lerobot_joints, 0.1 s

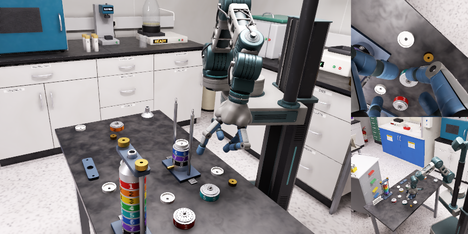R joints -10 -79 31 96 12 51 -28, 284 449 117, 14 3 -99, -29 96 -1, 47, tips 0 -33 128, 4 0 154, 0 33 127, -87 0 158. Torso joints 578. Base. Camera 539 1200 573, -11 -90 -42, -99 11 4
{"j1.pos": -9.7, "j2.pos": -79.2, "j3.pos": 30.5, "j4.pos": 96.3, "j5.pos": 12.5, "j6.pos": 50.6, "j7.pos": -27.8, "grip.pos": 29, "thumb_x.pos": 0.0, "thumb_y.pos": -33.1, "thumb_z.pos": 128.4, "index_x.pos": 3.7, "index_y.pos": 0.0, "index_z.pos": 153.5, "middle_x.pos": 0.0, "middle_y.pos": 32.8, "middle_z.pos": 127.4, "ring_x.pos": -87.4, "ring_y.pos": 0.0, "ring_z.pos": 157.9, "t1.pos": 578.4, "forward.pos": 0.0, "left.pos": 0.0, "turn_left.pos": 0.0}

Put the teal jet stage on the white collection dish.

{"j1.pos": -15.2, "j2.pos": -71.3, "j3.pos": 36.4, "j4.pos": 86.8, "j5.pos": 11.7, "j6.pos": 53.9, "j7.pos": -27.4, "grip.pos": 29, "thumb_x.pos": 0.0, "thumb_y.pos": -33.1, "thumb_z.pos": 128.3, "index_x.pos": 4.0, "index_y.pos": 0.0, "index_z.pos": 153.2, "middle_x.pos": 0.0, "middle_y.pos": 32.8, "middle_z.pos": 127.3, "ring_x.pos": -87.4, "ring_y.pos": 0.0, "ring_z.pos": 157.9, "t1.pos": 578.4, "forward.pos": 0.0, "left.pos": 0.0, "turn_left.pos": 0.0}
